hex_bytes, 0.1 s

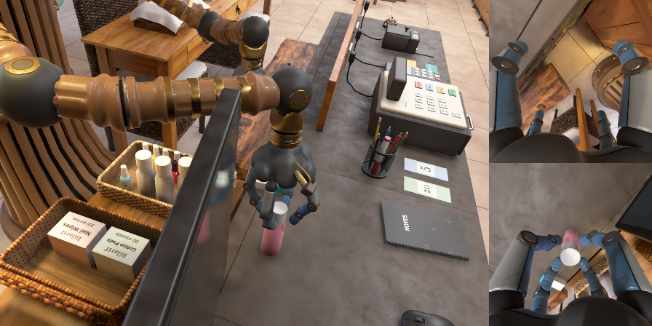R 126 593 529, 6 99 -12, -89 11 44, 53, tips 0 -35 179, 37 0 179, 0 37 179, -36 0 179. L 59 660 993, 0 100 0, -33 0 -94, 195, tips 0 110 179, 110 0 179, 0 -110 179, -110 0 179. Camera 730, 6 65 76, 100 -9 0

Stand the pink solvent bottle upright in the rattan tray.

800800800800800800C6F8008118007F18008008007F2800811800800800800800800800800000800800800800800800800800800800800800
